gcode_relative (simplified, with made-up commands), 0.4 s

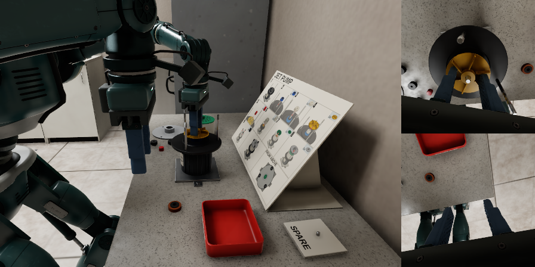R 391 -266 217, 0 1 -100, 1 -100 -1, 50. L 492 34 139, 1 0 -100, -32 -95 0, 36. Base. Camera 462 -614 404, 6 92 -40, 100 -6 0

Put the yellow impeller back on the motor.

T2 G91 G1 X0.6 Y-0.7 Z10.0 A0.0 B-0.2 C0.0 S60.3
